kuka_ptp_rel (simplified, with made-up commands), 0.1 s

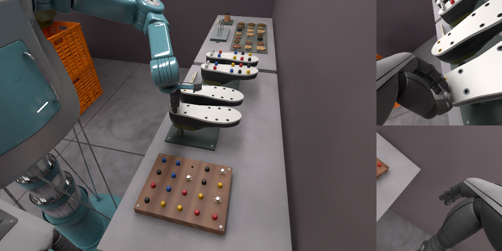R joints 30 35 -29 137 24 -107 46, 407 -197 240, 0 0 -100, 100 0 0, 96, tips 15 -12 123, 21 106 124, 4 106 125. L joints 65 48 -86 106 62 -115 173, 373 324 122, 0 0 -100, 39 -92 0, 19, tips 15 -30 124, 24 -64 125, 6 -64 126. Torso joints 400. Base. Camera 627 -218 586, -26 68 -68, 94 34 -1

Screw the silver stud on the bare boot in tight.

R: PTP_REL {A1 0.01, A2 -0.01, A3 -0.02, A4 0.05, A5 -0.02, A6 -0.05, A7 0.02}
L: PTP_REL {A1 0.02, A2 0.10, A3 0.05, A4 0.12, A5 0.02, A6 -0.04, A7 -0.01}
L: GRIP(19.2)
L: SET_middle({middle_x 0.0, middle_y 1.0, middle_z 0.0})
